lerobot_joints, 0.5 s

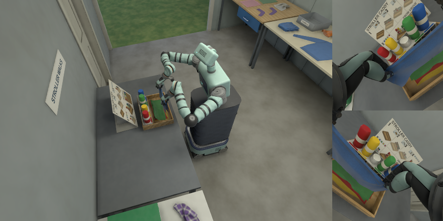R joints 89 54 -55 125 104 -123 126, 472 -90 222, 1 -1 -100, 100 1 1, 0, tips 7 37 101, 15 41 105, 3 49 104. L joints 85 51 -51 124 106 -130 128, 473 95 219, 0 0 -100, -100 0 0, 0, tips 12 -36 103, 14 -46 106, 3 -45 104. Torso joints 199. Base. Camera 626 1101 1356, -10 -63 -77, -97 23 -7
{"right_j1.pos": 89.3, "right_j2.pos": 54.2, "right_j3.pos": -55.4, "right_j4.pos": 125.0, "right_j5.pos": 104.0, "right_j6.pos": -122.8, "right_j7.pos": 125.8, "right_grip.pos": 0, "right_thumb_x.pos": 6.5, "right_thumb_y.pos": 37.3, "right_thumb_z.pos": 101.5, "right_index_x.pos": 14.8, "right_index_y.pos": 41.1, "right_index_z.pos": 104.6, "right_middle_x.pos": 3.0, "right_middle_y.pos": 48.6, "right_middle_z.pos": 104.2, "left_j1.pos": 85.5, "left_j2.pos": 51.3, "left_j3.pos": -50.9, "left_j4.pos": 124.4, "left_j5.pos": 106.1, "left_j6.pos": -129.6, "left_j7.pos": 128.4, "left_grip.pos": 0, "left_thumb_x.pos": 11.9, "left_thumb_y.pos": -35.7, "left_thumb_z.pos": 102.7, "left_index_x.pos": 13.9, "left_index_y.pos": -46.4, "left_index_z.pos": 105.8, "left_middle_x.pos": 3.2, "left_middle_y.pos": -45.1, "left_middle_z.pos": 103.8, "t1.pos": 199.0, "forward.pos": 0.0, "left.pos": 0.0, "turn_left.pos": 0.0}

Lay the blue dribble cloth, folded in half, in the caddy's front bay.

{"right_j1.pos": 89.3, "right_j2.pos": 54.1, "right_j3.pos": -55.4, "right_j4.pos": 124.9, "right_j5.pos": 104.0, "right_j6.pos": -122.9, "right_j7.pos": 125.8, "right_grip.pos": 0, "right_thumb_x.pos": 14.8, "right_thumb_y.pos": 50.2, "right_thumb_z.pos": 96.3, "right_index_x.pos": 16.7, "right_index_y.pos": 29.5, "right_index_z.pos": 99.4, "right_middle_x.pos": 3.4, "right_middle_y.pos": 44.6, "right_middle_z.pos": 102.5, "left_j1.pos": 85.3, "left_j2.pos": 51.4, "left_j3.pos": -50.7, "left_j4.pos": 124.3, "left_j5.pos": 106.0, "left_j6.pos": -129.5, "left_j7.pos": 128.2, "left_grip.pos": 0, "left_thumb_x.pos": 14.8, "left_thumb_y.pos": -50.1, "left_thumb_z.pos": 96.3, "left_index_x.pos": 16.2, "left_index_y.pos": -31.3, "left_index_z.pos": 99.6, "left_middle_x.pos": 3.9, "left_middle_y.pos": -41.9, "left_middle_z.pos": 102.4, "t1.pos": 198.9, "forward.pos": -4.4, "left.pos": -32.7, "turn_left.pos": 0.5}
